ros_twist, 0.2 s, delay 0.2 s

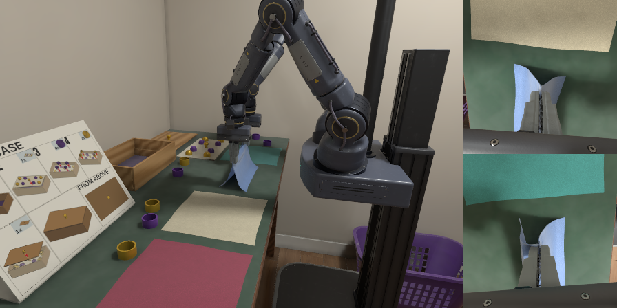R 405 -104 112, -1 0 -100, -100 1 1, 2. L 407 117 112, -1 1 -100, 100 -1 -1, 2. Base. Camera 182 1086 464, 22 -92 -32, -97 -24 2

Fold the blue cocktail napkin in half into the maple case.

right_twist: {linear: {x: -0.002, y: 0.002, z: 0.098}, angular: {x: 0.00, y: 0.00, z: 0.00}}
right_gripper: {position: 0.000}
left_twist: {linear: {x: 0.003, y: 0.002, z: 0.100}, angular: {x: 0.00, y: 0.00, z: 0.00}}
left_gripper: {position: 0.000}
cmd_vel: {linear: {x: 0.000, y: 0.000}, angular: {z: 0.00}}
